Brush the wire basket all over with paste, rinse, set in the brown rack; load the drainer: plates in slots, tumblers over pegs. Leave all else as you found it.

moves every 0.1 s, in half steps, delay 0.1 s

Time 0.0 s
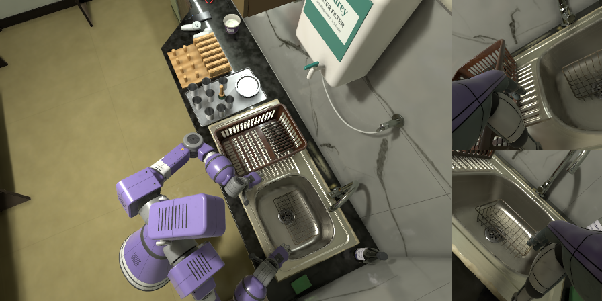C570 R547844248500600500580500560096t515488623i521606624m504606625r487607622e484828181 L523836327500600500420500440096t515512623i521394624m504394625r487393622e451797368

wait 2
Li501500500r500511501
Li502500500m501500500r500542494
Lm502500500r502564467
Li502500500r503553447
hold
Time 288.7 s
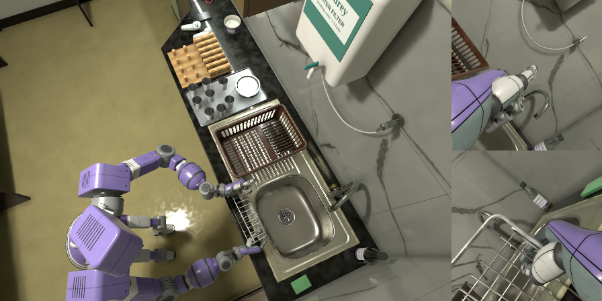C570 R530842273541506591591497459000t516550619i523563624m504555626r488562622e421834210 L521800308579493439440505420000t567406579i522460561m505462553r488464549e413817363

hold
hold
L496498500
L495486491498500496500
L488466469494498485500
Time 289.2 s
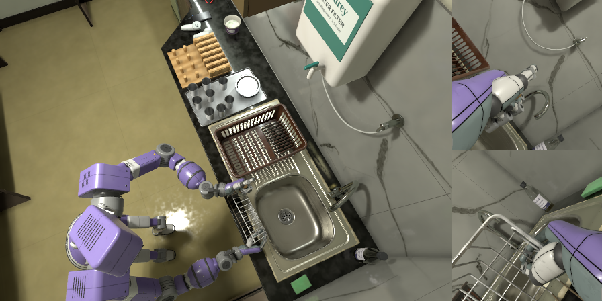C570 R531843273541506591591497459000t516550619i523563624m504555626r488562622e422834210 L521800307579493440440504420000t567406579i522461561m505462553r488464548e413818362

L479452446491496477500
L468456433486494471500
L459466428482494468500
L455482431480494468500
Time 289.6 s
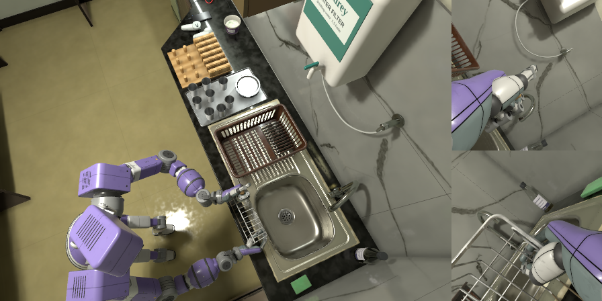C570 R531843273541506591591497459000t516550619i523563624m504555626r488562622e421834210 L516791296578475443443508418000t567406579i522461561m505462553r488464548e414826350

L454494437478492472500e493538428
Rt506514493r501495498 L454508441476492473500
L457520445475494473500
L459538449473496477500
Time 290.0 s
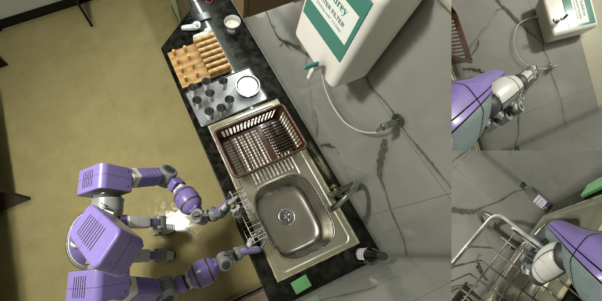C570 R531843273541506591591497459000t516550619i523563624m504555626r488562622e421834210 L506790283574450454449505414000t567406579i522461561m505462553r488464548e412834334

L466552456471496479500
L484566468472496481500
L501580478470500486500e509500440
L523586491473502491500e518490449
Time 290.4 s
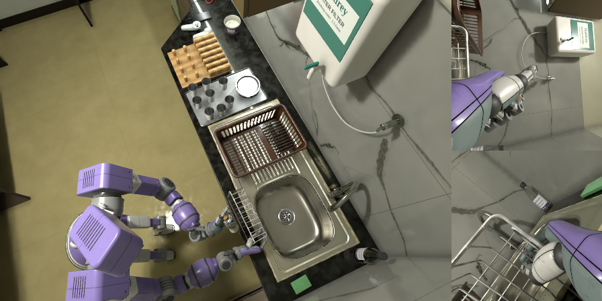C570 R531843273541506591591497459000t517550619i523563624m504555626r488562622e421834210 L500801275566432469452493413000t567406579i522461561m505462553r488464548e411836320

L543588503475504497500e526482452
L554582512480508500500e540470463
L556574515484508502500e547462470
L542560515490504503500e539466471
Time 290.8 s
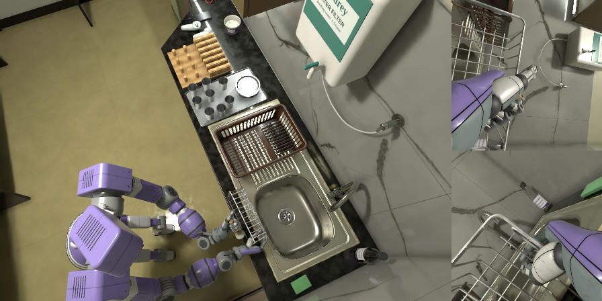C570 R531843273541506591591497459000t517550619i523563624m504555626r488562622e421834210 L509819276562425478448481417000t567406579i522461561m505462553r488464548e419830310

L525548509e522474469
L511530505e511484478
L502518502e505492489
Le502498498
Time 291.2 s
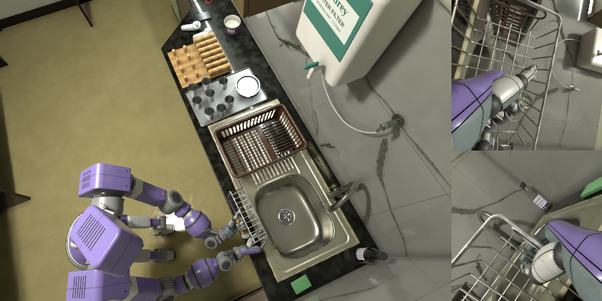C570 R531843273541505591591497459000t518551619i523564624m504555626r488562622e421834210 L514827278563425480447478418000t567406579i522461561m505462553r488464548e423826305

L500510502
hold
R500500502500500502500
L500510500
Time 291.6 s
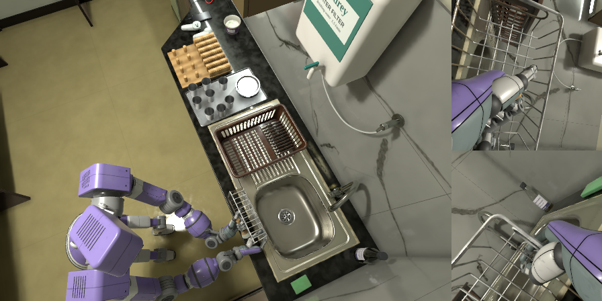C570 R531843273541505591591497459000t518551619i523564624m504555626r488562622e421834211 L514827278563425480447477418000t567406579i522461561m505462553r488464549e423826306

L513510506
L524510511498502502500e514480480
L528510515e515476476
L522506513
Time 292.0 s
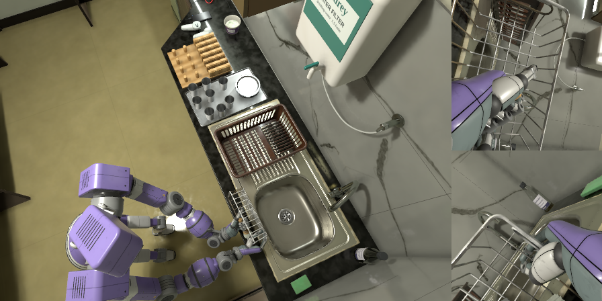C570 R531843273541505591591497459000t518551619i523564624m504555626r488562622e421834211 L518828279564426480446476419000t567406579i522460561m505462553r488464549e426823302

L500502502
R500498496 L479502495e497510523
L477504493e495510525
hold
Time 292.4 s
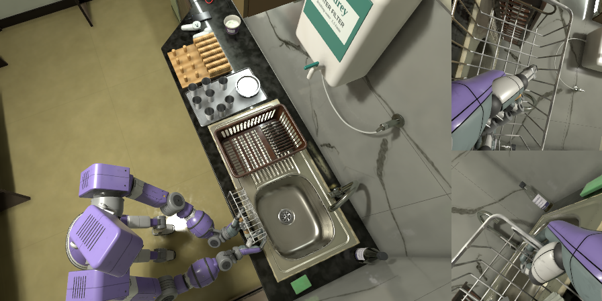C570 R530843273541505591591498459000t518550619i523564624m504555626r488562621e421834210 L517828279563425481447476419000t567406579i522461561m505462553r488464549e426823304

L511504505
L526502511
hold
L498504500
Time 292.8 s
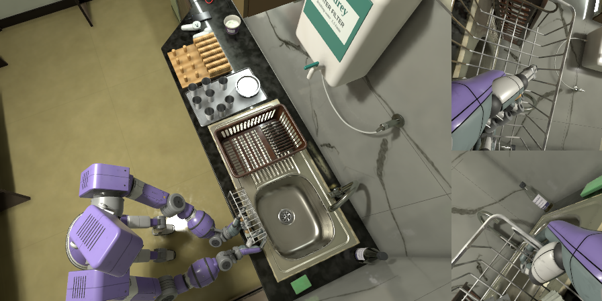C570 R531843273541505591591497459000t518551619i523564624m504555626r488562621e421834211 L520828280563425481447476419000t567406579i522461561m505462553r488464548e427821301

L481504494
L477504491
L494504499
L515504506
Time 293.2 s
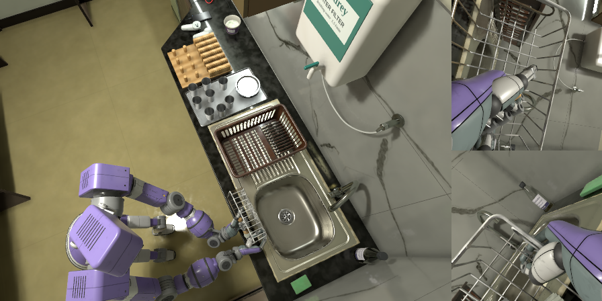C570 R530843273541505591591498459000t518550619i523564624m504555626r488562621e421834210 L517828279563425481447476419000t567406579i522461561m505462553r488464549e426823303

L521502509
L515502508
L492504499
L475504491
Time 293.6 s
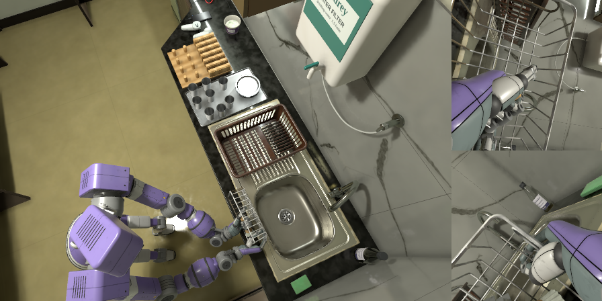C570 R531843273542505591591497458000t518550619i523564624m504555626r488562621e421834211 L519828280563425481447476419000t567406579i522461561m505462553r488464549e426822302

L481504492
L498502498
L515504506
L524502511
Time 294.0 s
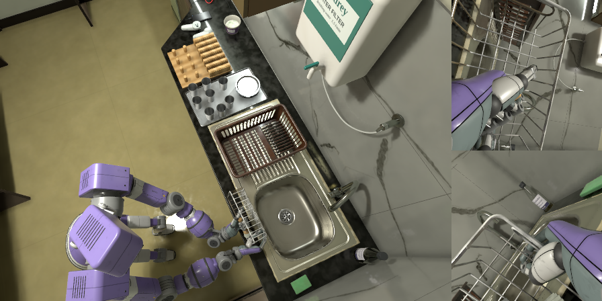C570 R530843273541505591591498459000t518550619i523564624m504555626r488562621e421834210 L518828279563425480446476419000t567406579i522461561m505462553r488464549e426823302

L509502507
L490502497
L479504493
L481504494
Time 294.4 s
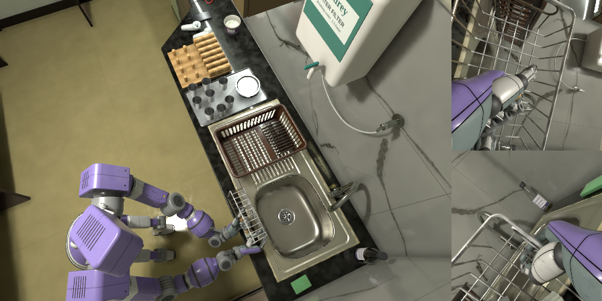C570 R530843273541505591591498459000t518550619i523564624m504555626r488562621e421834210 L517828279563425481447476419000t567406579i522461560m505462553r488464549e425823303

L502504502
L524504511
L521502509
L507502505
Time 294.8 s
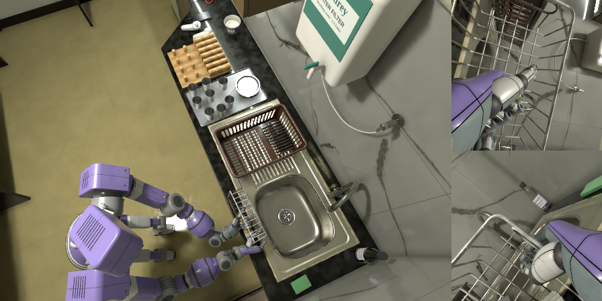C570 R531843273542505591591497458000t518550619i523564624m504555626r488562621e421834211 L519828280563425481446476419000t567406579i522461560m505462553r488464549e426822301

Rt504513494i497484494 L485504496
L472504489e492516533
L477504493
L489504495
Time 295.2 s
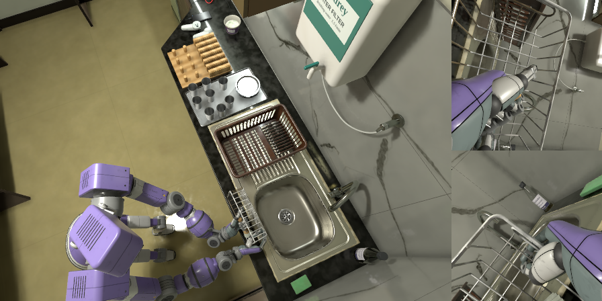C570 R530843273541505591591498459000t517550619i521564624m504555626r488562621e421834210 L516828279563425481447476419000t567406579i522461560m505462553r488464549e425824305

hold
hold
L496498500502500502500
L488490501502500500500
L465484508503496496500e494512549
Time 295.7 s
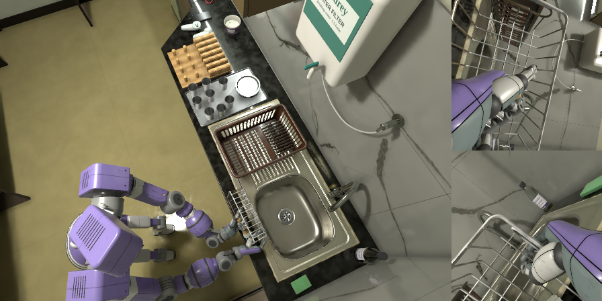C570 R530843273541505591591498459000t517550619i521564624m504555626r488562621e421834210 L515827279562424480447477419000t567406579i522461560m505462553r488464549e425824307

L443482509505494489500e491516556
L439490497506500485500e486516536
L451498480508506485500e489510509
L494500466503512490500e505492473
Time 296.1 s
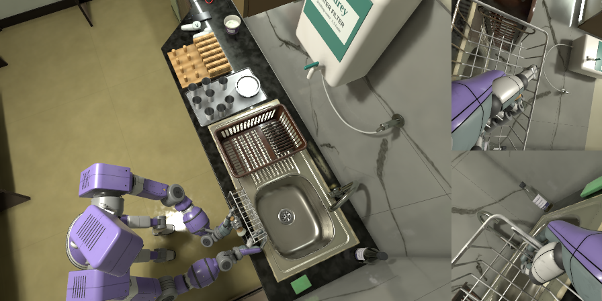C570 R531843273541505591591497459000t517550619i521564624m504555626r488562621e421834210 L504825279557421478446484417000t567406579i522461560m505462553r488464548e423827315

L534506462496518497500e515480442
L541512475494514499500
L527520489494508501500
L514520496
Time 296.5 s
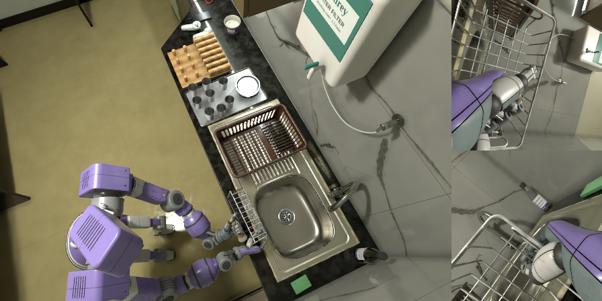C570 R531843273541505591591497459000t517550619i521564624m504555626r488562621e421834210 L508827273551418475438485423000t567406579i522461560m505462553r488464548e424824301

L506514499
L502508500
L500508502
hold
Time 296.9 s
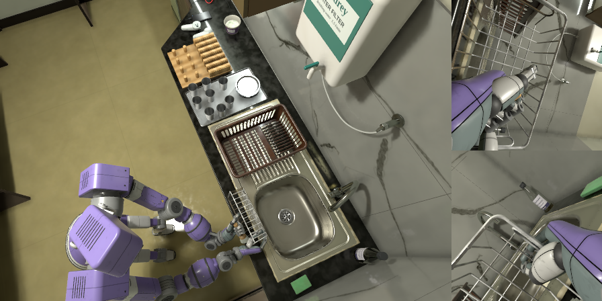C570 R531843273541505591591497459000t517551619i521564624m504555626r488562622e421834211 L510828272552418475437484424000t567406579i522461560m505462553r488464548e424823297

hold
L495506511506494501500
L493506521513488504500
L488504532519480506500
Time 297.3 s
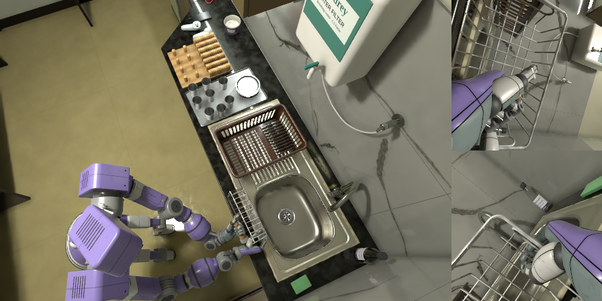C570 R531843273541504591591497459000t517551619i521564624m504555626r488562622e421834211 L509829273554420474439484422000t567406579i522461560m505462553r488464549e424824302

L484500534523478507500
L488492520
L498486502502500498500
Rt504513493i499484494 L508490483489514491500
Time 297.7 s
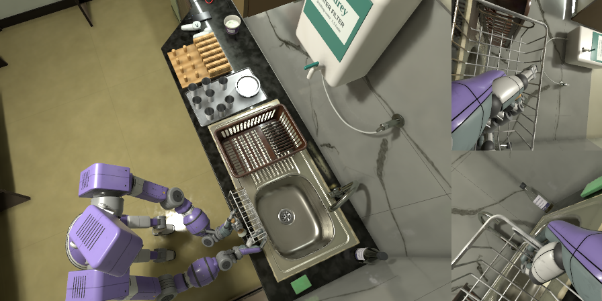C570 R531843273542505591591497458000t517551619i521564624m504555626r488562622e421835211 L508827277560425473448489415000t567406579i522461560m505462553r488464548e424826311

L515498472481520490500
L513514478485516494500
L509522491494508497500
L497514508506494501500
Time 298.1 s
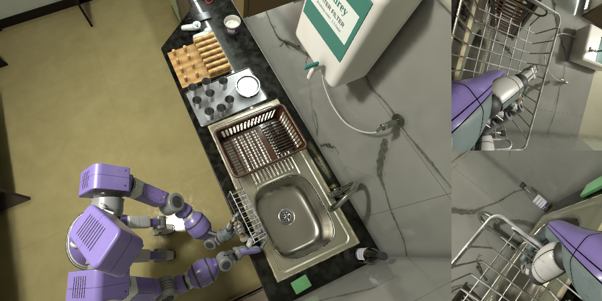C570 R531843273541505591591497459000t517551619i522564624m504555626r488562621e421834210 L510828273552419474438484423000t567406579i522461560m505462553r488464548e424823297

L489508524515484508500
L484504536521478509500
L484500532521480507500e500512566
L494492513508494501500
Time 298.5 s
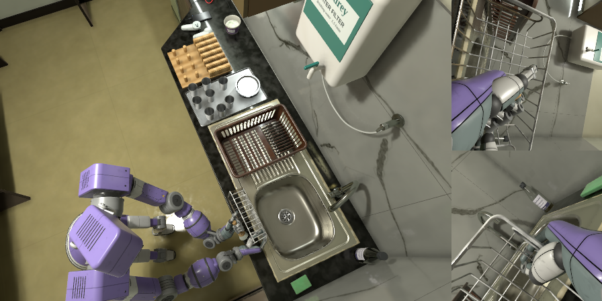C570 R531843273541505591591497459000t518551619i522564624m504555626r488562622e421834211 L508828276559424473446489416000t567406579i522461560m505463553r488464549e424826309

L505488493495508495500
L513494476485516492500
L515504472483520492500
L510514485489512495500
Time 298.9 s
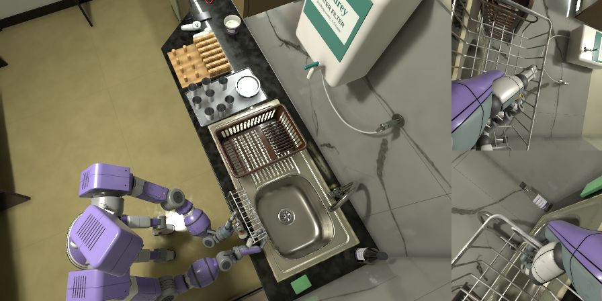C570 R531843273541505591591497459000t517550619i522564624m504555626r488562621e421834210 L509827274554420474441486421000t567406579i522461560m505462553r488464548e425824303

L504518500498502498500
Rt503512494r501495499 L494512517511488505500
L486506530519480510500
L484498536521478509500
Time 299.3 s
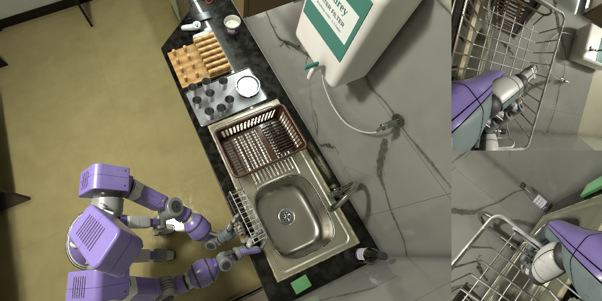C570 R530843273541505591591497459000t517551619i522564624m504555626r488563622e421834211 L509828274555421473441487420000t567406579i522461560m505462553r488464549e424825304

L487492526517484506500
L499490504502500500500
Rr501494498 L508492483489514493500
L513502474483518490500
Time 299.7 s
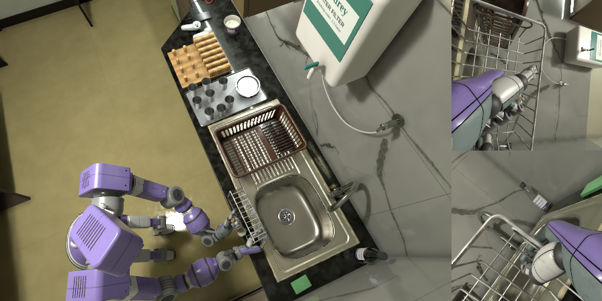C570 R530843273541505591591497459000t517550619i522564624m504555626r488562622e421834210 L508827277558424472446489417000t567406579i522461560m505462553r488464548e424826309

L513512476483516492500
L505516493494506497500
L497514512506496499500
L488512532516484502500
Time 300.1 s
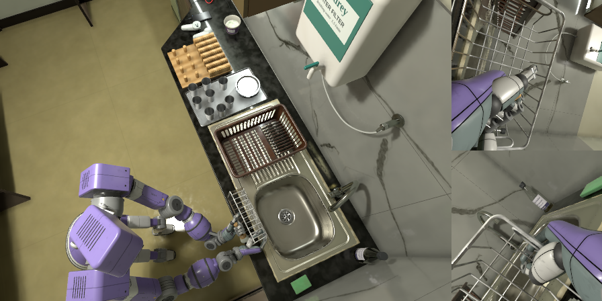C570 R531843273541505591591497459000t517550619i522564624m504555626r488562622e421834210 L509828273552419474438485423000t567406579i522461560m505462553r488464549e424823299

L480512547525474503500
L477512555529470505500e499516571
L477510557533470504500
L477510557532470502500
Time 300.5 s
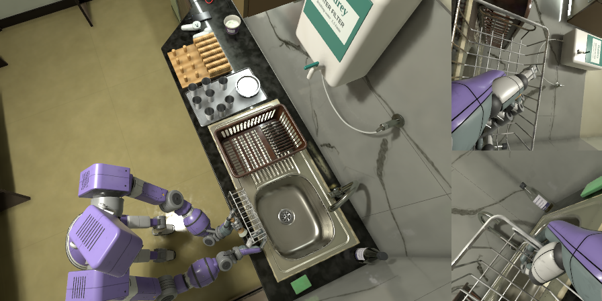C570 R530842273541504591591497459000t517550619i522564624m504555626r488562622e421834211 L506828280558424471452496412000t567406579i522460561m505463554r488465550e424826312

L475514559534468502500
L475514558534468502500
L475514559535470504500
L475514559535470504500
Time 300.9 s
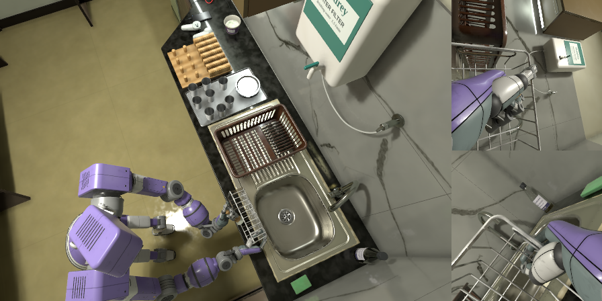C570 R530843273542504591591497458000t517550619i522564624m504555626r488562622e421835211 L501828290565431469471515405000t568406579i522460561m505463554r488465550e422828324

L474514552531472502500
L480514537523480503500
L492510513
L504508487495504505500
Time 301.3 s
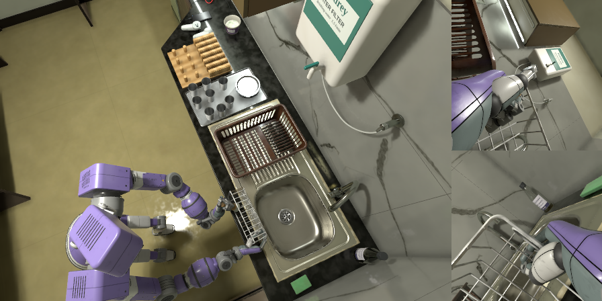C570 R530843273542505591591497458000t517550619i522564624m504555626r488562622e421834211 L498829298570436468485531406000t568406579i522460561m505463554r488464550e420828330

L516506468480516504500
L520508453474524505500
L524506449470526506500
L522508449470524506500
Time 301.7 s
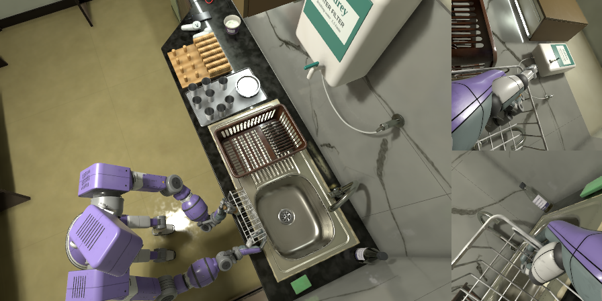C570 R530843273542505591591497458000t517550619i522564624m504555626r488562622e421834211 L501828291567434467473519406000t568406579i522461560m505462554r488464550e422828323

L519508457474520505500
L506510483487508506500
Rt502512494r501494498 L494512513502494502500
L481512539514482500500
